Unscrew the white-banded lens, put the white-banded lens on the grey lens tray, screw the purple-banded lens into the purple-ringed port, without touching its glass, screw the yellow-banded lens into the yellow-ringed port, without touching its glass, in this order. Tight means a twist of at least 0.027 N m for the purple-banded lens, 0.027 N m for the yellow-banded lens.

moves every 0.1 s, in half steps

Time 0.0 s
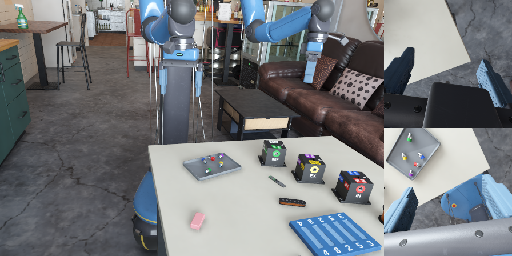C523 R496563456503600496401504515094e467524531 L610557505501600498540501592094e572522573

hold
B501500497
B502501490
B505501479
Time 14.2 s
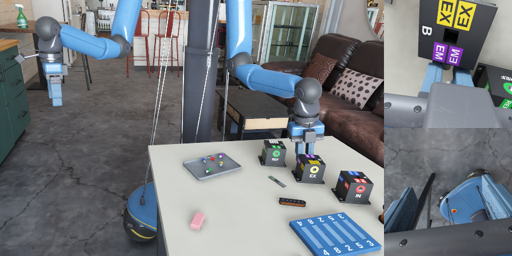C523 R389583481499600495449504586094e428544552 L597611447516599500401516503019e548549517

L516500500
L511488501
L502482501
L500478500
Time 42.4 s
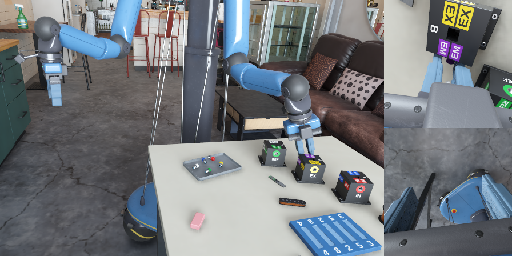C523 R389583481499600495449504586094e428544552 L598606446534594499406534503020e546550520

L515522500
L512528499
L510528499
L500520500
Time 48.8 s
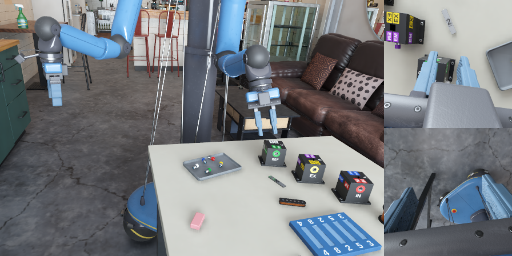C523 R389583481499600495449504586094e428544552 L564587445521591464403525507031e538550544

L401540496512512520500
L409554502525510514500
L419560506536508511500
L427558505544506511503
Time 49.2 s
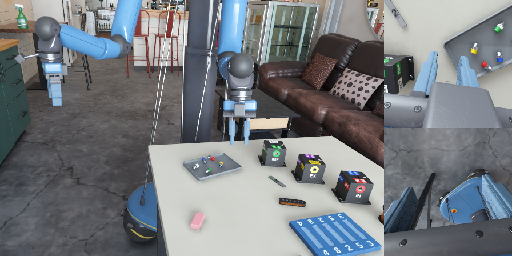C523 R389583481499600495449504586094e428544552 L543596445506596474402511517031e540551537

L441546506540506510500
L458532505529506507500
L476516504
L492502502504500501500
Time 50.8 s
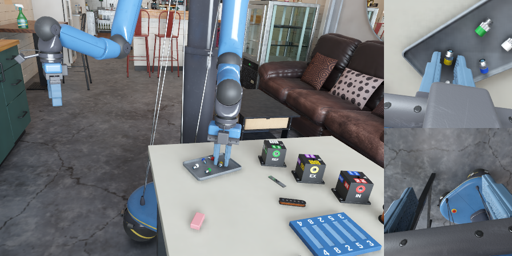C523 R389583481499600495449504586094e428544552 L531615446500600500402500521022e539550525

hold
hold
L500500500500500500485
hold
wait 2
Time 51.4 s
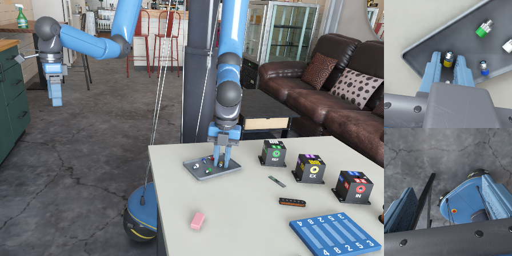C523 R389583481499600495449504586094e428544552 L531616446500600500402500521020e539550525

hold
hold
hold
hold
L500484500
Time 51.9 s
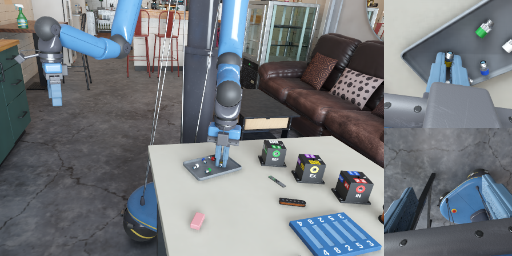C523 R389583481499600495449504586094e428544552 L531616446500600500402500521011e539550525

L502464499500498500500
L513446494496484499500
L524436489487468499500
L539440483479448499500
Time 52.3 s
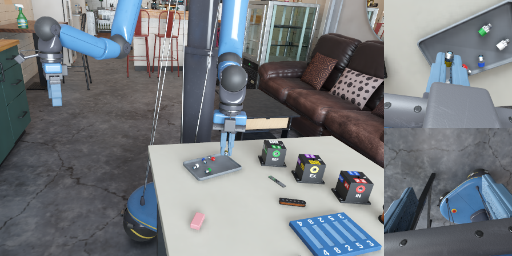C523 R389583481499600495449504586094e428544552 L534603444501600493400501504011e540551527

L552452479473432499500
L558460476470426504500
L557464474467426507500
L557466474466426511500
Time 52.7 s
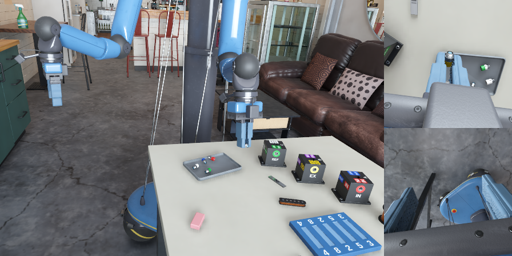C523 R389583481499600495449504586094e428544552 L547594438507596472414491450011e540551533

L558468476465428516500
L560470475468426519500
L562472475468424521500
L566474476473422524500
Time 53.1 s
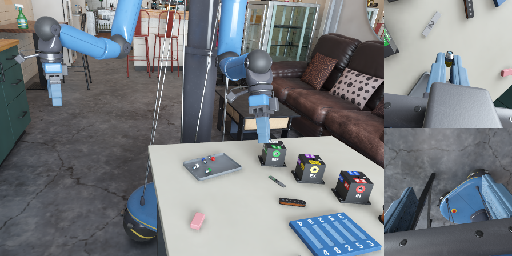C523 R389583481499600495449504586094e428544552 L560588433513588455457464417011e540551536

L568478477478420527500
L568482477482418526500
L568488482486418525500
L564494485491420521500
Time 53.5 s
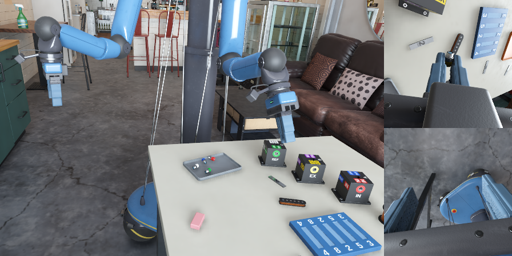C523 R389583481499600495449504586094e428544552 L575585428524587456520451415011e541551530

L562496485496424518500
L561500488500426515500
L559502490503426510500
L558502491501426504500
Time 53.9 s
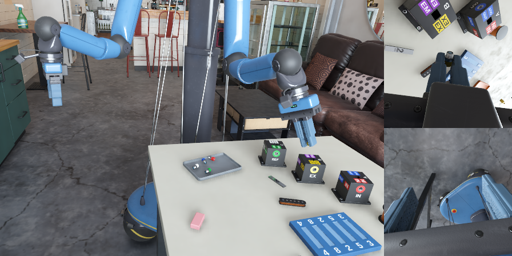C523 R389583481499600495449504586094e428544552 L589585425536589474567455441011e545549517

L555502489498428501500
L555500489495428497500
L554498492495430495500
L544500492494444493500
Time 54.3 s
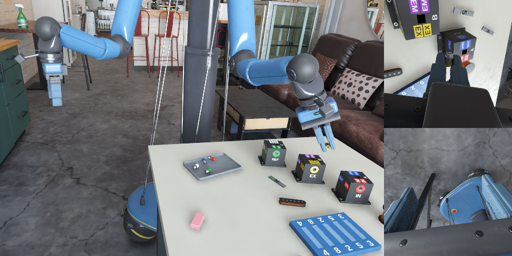C523 R389583481499600495449504586094e428544552 L601585422547588493587452485011e549546503

L530500496496460493500
L516498498496480495500
L504498501498494499500
hold
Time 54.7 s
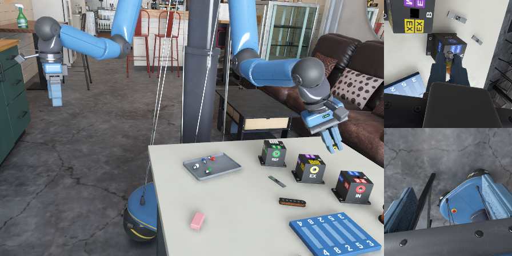C523 R389583481499600495449504586094e428544552 L604585422550587498586450498011e551544499

hold
L496510499
L493524496
L488536493
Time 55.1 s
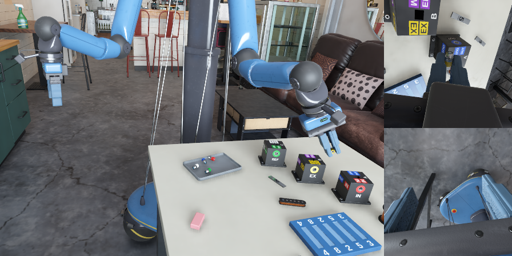C523 R389583481499600495449504586094e428544552 L603589422550587498586450497011e550544499

L484544494
L482548495
L482550495
L481550493
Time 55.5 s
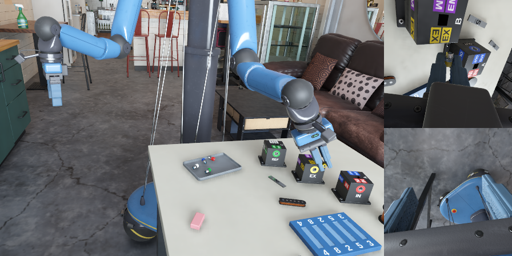C523 R389583481499600495449504586094e428544552 L599600420550586499586450497011e549544498

L482546495
L488532501
L494516510
L499506511
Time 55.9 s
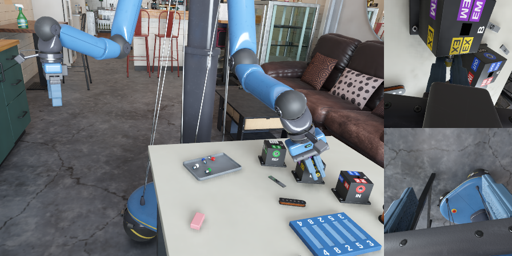C523 R389583481499600495449504586094e428544552 L596606421550587498586450497011e548544499

L500500508
L500498508
L500500508
L500500508
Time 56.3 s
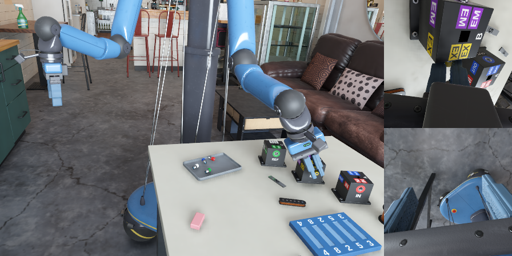C523 R389583481499600495449504586094e428544552 L596606422550587498587450497011e548545500

L500500506501500502500
L499500504501500510500
L499500504501500520500
L499500504501500535500
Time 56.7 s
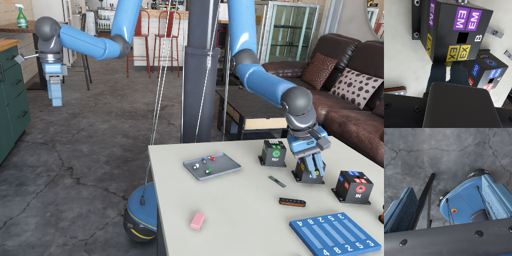C523 R389583481499600495449504586094e428544552 L596606423543590498590457497011e549544500

L499502504502500545500
L497502505502500547500
L497502503502500545500
L499500502502500539500
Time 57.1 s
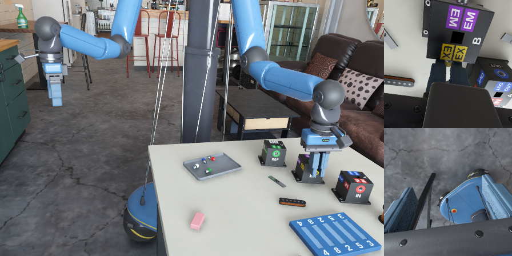C523 R389583481499600495449504586094e428544552 L596606423506600499600494497011e557541496

L499500502502502529500
L499500498
L500500492501500504500
hold
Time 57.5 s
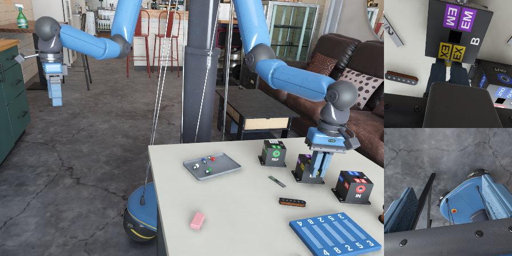C523 R389583481499600495448504586094e428544552 L596606423496600501600504497011e561539493

hold
hold
L499500496
L500500500498500499510
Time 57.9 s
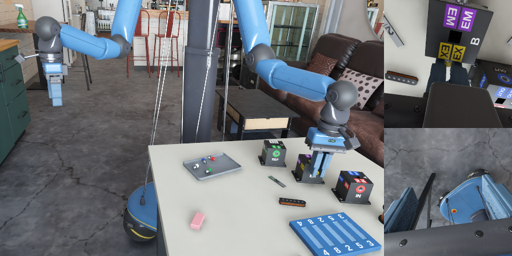C523 R389583482499600495448504586094e428544552 L596606423496600501600504497011e561539493

L500500500500500500508
L500500500500500500500
hold
L500500500499500498500
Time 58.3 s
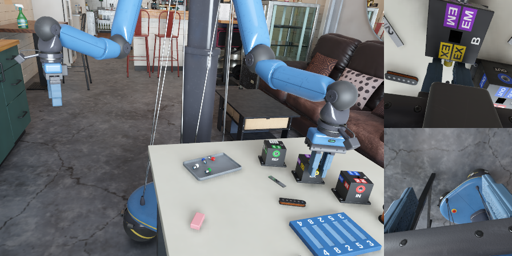C523 R389583481499600495449504586094e428544552 L596606423497600500600503497019e561539493

L501498496498500486500
L502496491498500471500
L500498494501500456500
L499500498499500444500
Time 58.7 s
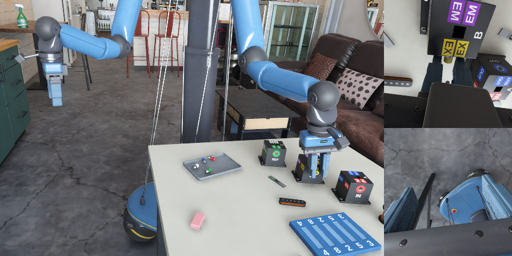C523 R389583481499600495449504586094e428544552 L596606421522598500597478497019e556541495

L496500499498500449500
L494504500498500463500
L500516500499500482500
L509526502
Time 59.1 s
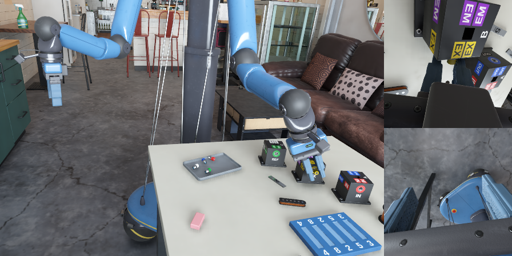C523 R389583481499600495448504586094e428544552 L596608421544590498589455497020e549544499

L513530503
L515528502
L515514502
L513500501
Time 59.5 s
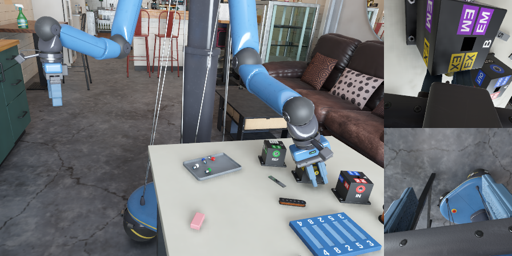C523 R389583481499600495449504586094e428544552 L599612421544590499590456497019e551543497

L506484500
L496474501
L492466500
L488472501
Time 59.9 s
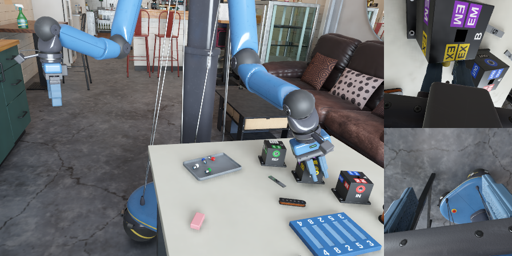C523 R389583481499600495449504586094e427544552 L598607421544590499590456497020e550544498

L484486500
L482502501
L492518502
L506526500
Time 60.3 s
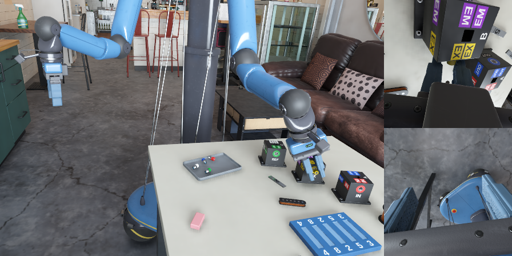C523 R389583481499600495448504586094e428544552 L596608422544590498590456497020e549544499

L513530501
L515528502
L517514502
L513500501
